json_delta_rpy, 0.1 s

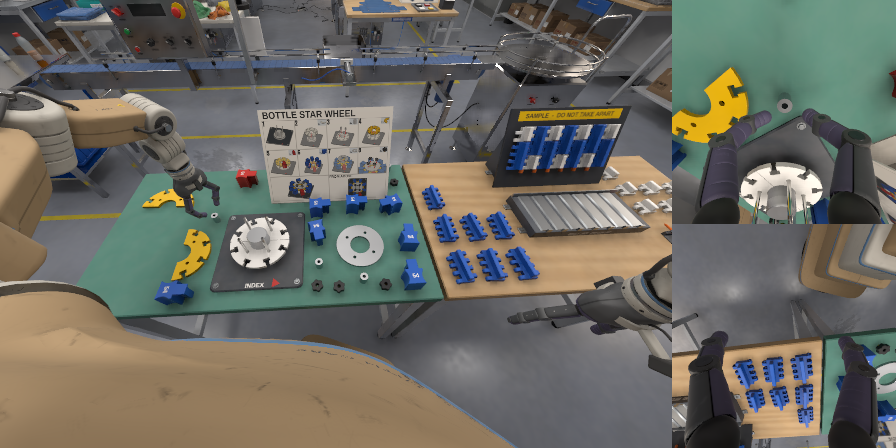R 294 -346 171, 0 0 -100, -18 98 0, 126, tips 0 -74 146, 0 74 147. L 401 544 66, -1 0 -100, 99 -17 -1, 35, tips 0 30 146, 0 -22 146. Base. Head 17 54. Camera 87 22 621, 55 17 -82, 30 -96 0

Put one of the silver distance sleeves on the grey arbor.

{"left": {"grip": 0.26, "index": {"index_x": 0.0, "index_y": -1.4, "index_z": 0.3}}}
